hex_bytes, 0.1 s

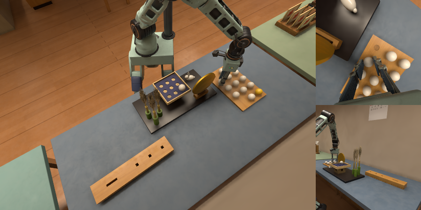R 312 728 540, -1 100 0, 21 0 98, 35. Base. Camera 772, -7 88 47, 100 8 0

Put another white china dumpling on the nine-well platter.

81F80B78D800800800C8B800800800
